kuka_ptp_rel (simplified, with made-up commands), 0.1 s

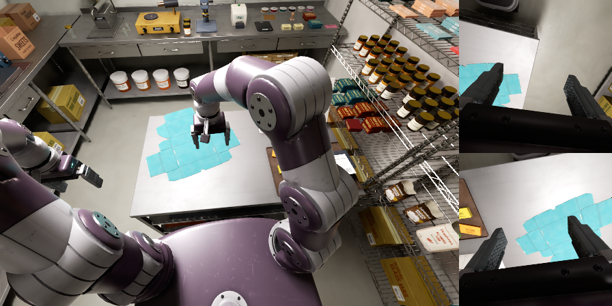R joints -28 18 12 96 0 54 28, 414 -2 367, 0 0 -100, 0 100 0, 94. L joints 41 3 17 110 0 50 -41, 306 407 371, 0 0 -100, 0 100 0, 94. Torso joints 907. Base. Head -8 56. Camera 13 -5 890, 55 -8 -83, -14 -99 0

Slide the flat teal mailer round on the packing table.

R: PTP_REL {A1 -0.03, A2 -0.14, A3 0.03, A4 0.14, A5 -0.01, A6 -0.06, A7 0.03}
L: PTP_REL {A1 0.06, A2 -0.12, A3 0.00, A4 0.12, A5 0.02, A6 -0.03, A7 -0.07}
SET_base({forward 8.9, left 18.7, turn_left -0.39})
